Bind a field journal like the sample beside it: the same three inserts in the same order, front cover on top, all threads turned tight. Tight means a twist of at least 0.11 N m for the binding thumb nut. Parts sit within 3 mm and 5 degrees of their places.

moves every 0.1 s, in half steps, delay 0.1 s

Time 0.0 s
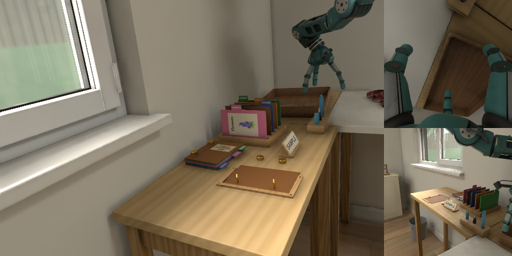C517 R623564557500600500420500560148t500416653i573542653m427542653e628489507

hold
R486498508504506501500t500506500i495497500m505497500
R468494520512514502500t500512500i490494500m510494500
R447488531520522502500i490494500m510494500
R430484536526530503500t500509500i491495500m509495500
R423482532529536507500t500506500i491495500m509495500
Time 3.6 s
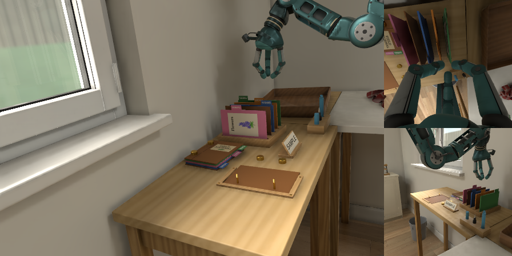C517 R559538515497598518594497533017t500483652i515509653m485509653e621511470

R465510493487522492500
R451516491482530488500
R439520489478536486500
R433522488476540485500
R443528489480536486500
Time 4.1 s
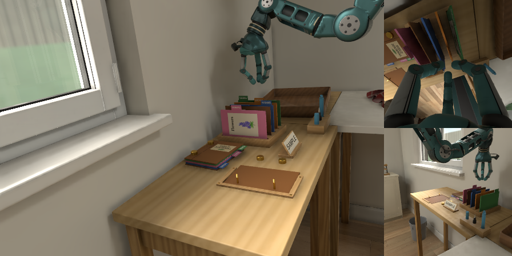C517 R548542512509600502599491509017t500483652i515509653m485509653e611505474

R461540493485526491500
R480542496493514497500
R492536499
R500522500
R502510500
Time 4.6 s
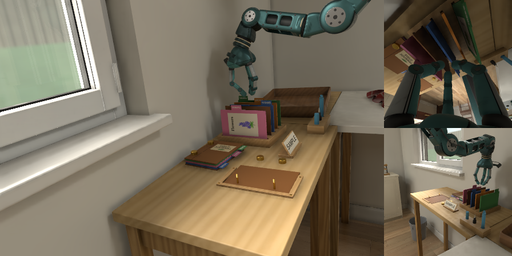C517 R540552510515598490599485494017t500483652i515509653m485509653e603498477

R500502500500500500500
hold
R500500500
R500510500
R500526498
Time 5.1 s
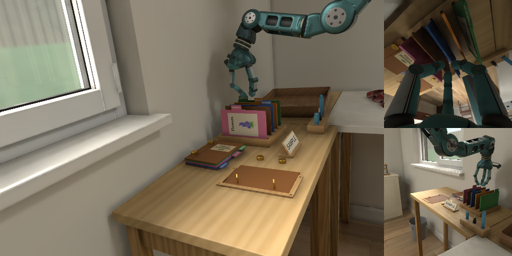C517 R540553510515598490599485494017t500483652i515509653m485509653e603499477

R500538498
R500540498
R498536500
R500532500
R500526500
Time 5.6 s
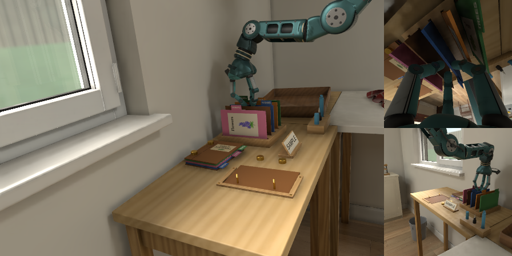C517 R540562510515598490599485494017t500483652i515509653m485509653e603499477

R500522500
R500514500
hold
hold
R500500500t500503500i497498500m503498500
Rt500505500i495497500m505497500
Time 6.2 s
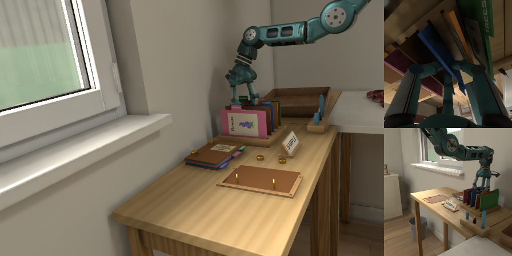C517 R540566510515598490599485494017t500483652i515509653m485509653e603499477

Rt500505500
R500500500t500505500i495497500m505497500
Rt500501500i499500500m505497500
Rm506497499
Rm506496499
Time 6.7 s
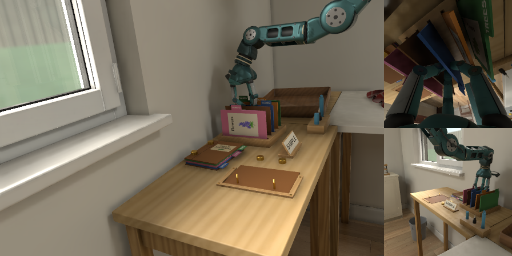C517 R540566510514598490599485494008t500488653i512507654m490506654e603499477

Rt500510495i485491492m513493492
Rt500519490i475485483m522487483
Rt500523486i468482475m528484475
Ri469482476m526485477
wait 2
R500476500
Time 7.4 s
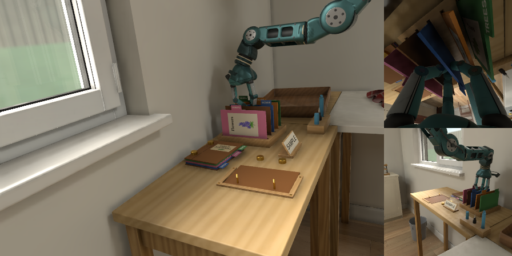C517 R540566510515598490599485494001t500493650i511506653m494503652e603499477

R500454500500502502500
R500442500
R500438500
R500428500
R500422500
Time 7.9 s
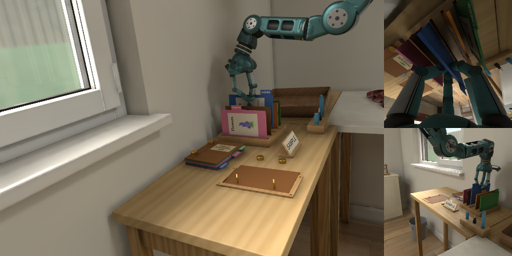C517 R540555510513599490599486493001t500493650i511506653m495503652e604499476

R500410498
R500402492498498502500
R498412469491492506500
R496430446481486513500
R497458428477482516500
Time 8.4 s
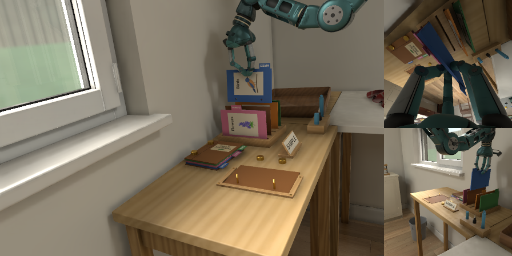C517 R540532507511599488599488496001t500493650i511506653m495503652e601497478

R496482422474482520500
R495498418472484519500
R493504415470488521500
R494512413468490520500
R496518412468492520500
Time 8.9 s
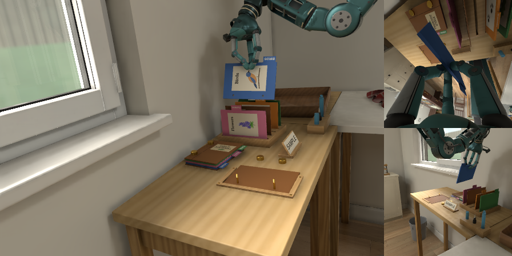C517 R538526486497594466599507511001t500493650i511506653m495503652e606502474

R494526411468496518500
R494534411466500518500
R494544411465502516500
R494552411465504514500
R494558411465508512500
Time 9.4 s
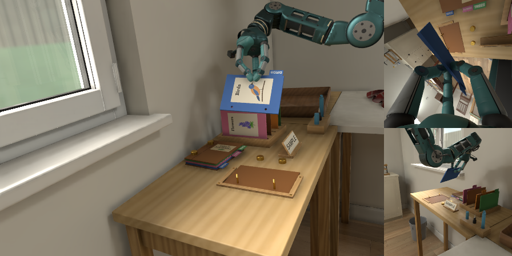C517 R536534461484578440596527509001t500493650i511506653m495503652e617510464

R495562416468510510500
R495564420470512509500
R496564426472512507500
R496562444479510504500
R496558465486506501500
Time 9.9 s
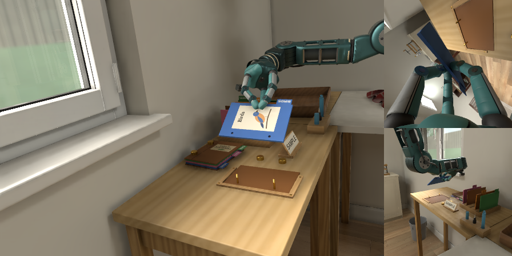C517 R534550438472556422593535492001t500493650i511506653m495503652e626515455

R499550484
R499538494
R500522500
hold
hold
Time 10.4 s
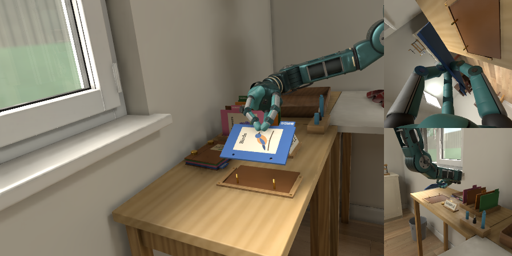C517 R534561433470551419593535487000t500493650i511506653m495503652e625515454

hold
R502514500502500500500
R502530502
R504536503502500498500
R504534503505500497500
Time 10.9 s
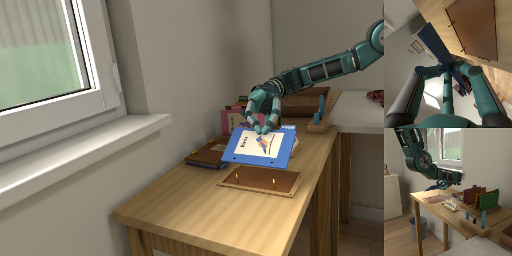C517 R534564434470551420593535487000t500493650i511506653m495503652e624515455

R502528500
R500522498
R500516498
R498514498
R498514498
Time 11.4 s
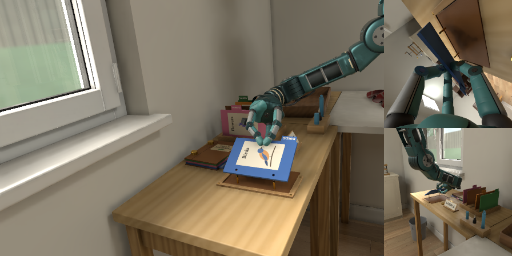C517 R534572434470553421593534488000t500493650i511506653m495503652e621514456

R498514498t500518488
Rt500512492i477487483m518490485
Rt500499499i492495494m503498496
R500500500t500490502i503502499m492505500
Rt500489502i504502499m490506501
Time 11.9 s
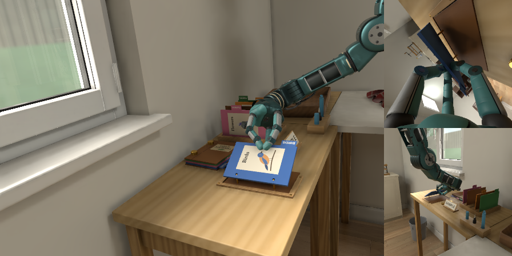C517 R534574433470553421593534488002t500493650i511507653m494503651e619513457

Rt500488503i504502500m489506502
Rt500495501i503502500
Rt500499500m498501500
Rt500498500i503502500m498501500
R502502500504498499500
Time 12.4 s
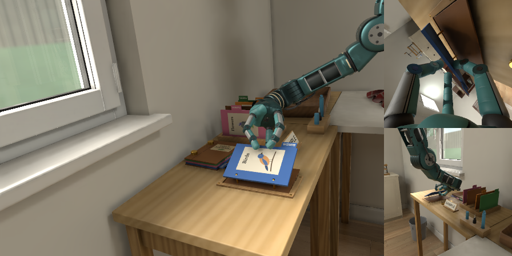C517 R534574433470553421593534488023t500481653i518510653m483510653e619513457

R502506502508498500500t500497500i503502499m498501500
R502508502508498500500
R502508500508500500500t500498500i501501499m498501500
R502508500508500500500m498501500
R502508500508498500500t500498500m497502500
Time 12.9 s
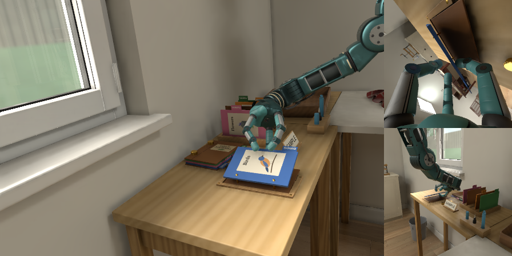C517 R534576434471558424594534491030t500478652i522513652m481511652e620513456

R502508500508498500500t500498500m498501500
R500508500508500500500t500497500i500500499m498501500
R502510500509500498500
R502508498510498500500t500498500i501501500m498501500
R500508498510498500500m498501500
